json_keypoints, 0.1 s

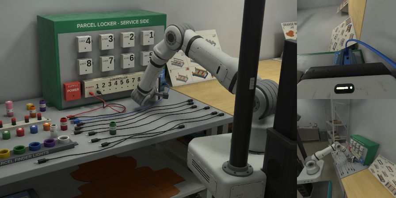R 760 75 73, 68 -73 0, 0 0 -100, 14. Base. Camera -940 721 618, 90 -30 -33, -31 -95 2
{"arm": {"points": [678.4, 162.4, 72.6, 760.1, 74.6, 89.8, 760.3, 74.6, 56.0]}, "base": [0.0, 0.0, 0.000]}

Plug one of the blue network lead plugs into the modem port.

{"arm": {"points": [685.3, 163.9, 71.9, 767.1, 76.1, 82.1, 767.2, 76.1, 62.1]}}
